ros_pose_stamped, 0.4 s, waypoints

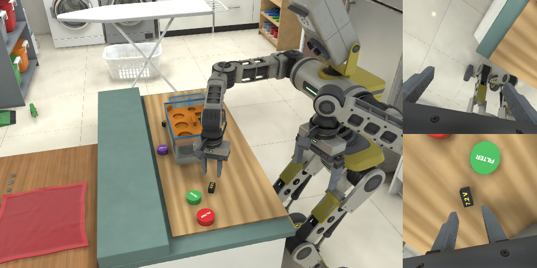R 498 31 79, -1 -1 -100, 80 -60 0, 38. L 331 318 250, 0 0 -100, 16 -99 0, 110. Base. Camera 864 890 871, -30 -77 -56, -93 37 -2
right_pose: {position: {x: 0.4976, y: 0.0312, z: 0.0792}, orientation: {x: 0.895, y: 0.445, z: -0.005, w: 0.002}}
right_gripper: {position: 0.0378}
left_pose: {position: {x: 0.3307, y: 0.3181, z: 0.2503}, orientation: {x: -0.997, y: -0.081, z: 0.000, w: 0.002}}
left_gripper: {position: 0.1100}
base: {forward: 0.0000, left: 0.0000, turn_left: 0.000}

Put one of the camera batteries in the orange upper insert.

right_pose: {position: {x: 0.5029, y: 0.0435, z: 0.0659}, orientation: {x: 0.889, y: 0.458, z: 0.001, w: 0.000}}
left_pose: {position: {x: 0.3306, y: 0.3179, z: 0.2504}, orientation: {x: -0.997, y: -0.081, z: 0.000, w: 0.002}}
